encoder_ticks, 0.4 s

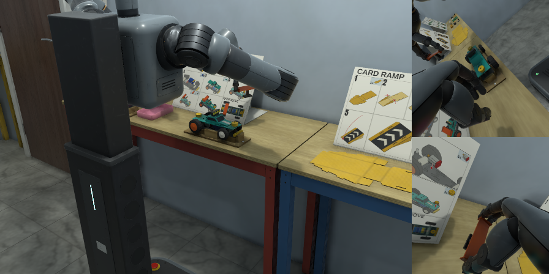R joints 46 43 -57 120 26 -106 97, 540 -96 185, -1 1 -100, 88 -47 -1, 83, tips 17 -1 124, 28 98 125, 6 98 124, -14 43 56. L joints 108 86 -143 112 -23 37 74, 430 210 151, 1 0 -100, 3 100 0, 25, tips 17 -26 123, 25 -67 124, 6 -67 124, -13 -40 67. Torso joints 693. Base. Camera -785 -937 673, 71 57 -41, 61 -79 -4
2573,2532,1398,3415,2343,840,3152,83,17,-1,124,28,98,125,6,98,124,-14,43,56,3277,3021,418,3327,1790,2473,2892,25,17,-26,123,25,-67,124,6,-67,124,-13,-40,67,693,0,0,2048

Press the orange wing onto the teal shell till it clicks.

2576,2470,1287,3524,2293,823,3157,68,20,34,122,27,79,127,6,80,123,-13,43,56,3279,3022,417,3328,1789,2474,2893,24,17,-26,123,26,-66,124,6,-67,124,-13,-40,67,692,0,0,2048
